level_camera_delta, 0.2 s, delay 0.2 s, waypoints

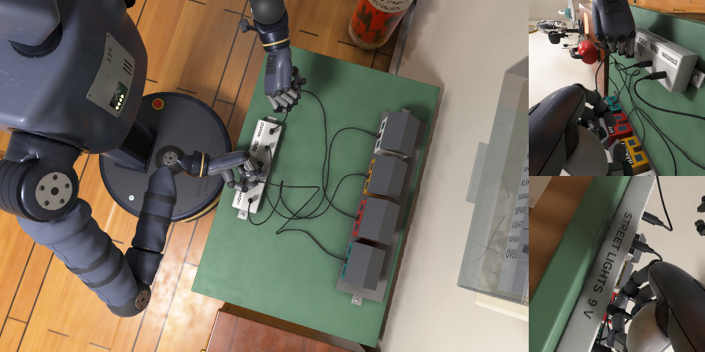R -14 1015 122, 69 31 -66, 70 -5 71, 0, tips 15 36 106, 18 56 108, 7 45 62, -10 43 56, -22 42 51. L 79 930 313, 66 67 -34, 45 0 89, 12, tips 17 -28 107, 17 -66 108, 7 -43 74, -10 -40 66, -22 -39 59. Base. Camera 1062, 0 99 14, 100 0 0

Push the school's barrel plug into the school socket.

R502496500499500501500t504512494i503487492m500499501r500500500l501499501 L500500500500500500501t500500500i500500500m500500500r500500500l501500499 B500500500
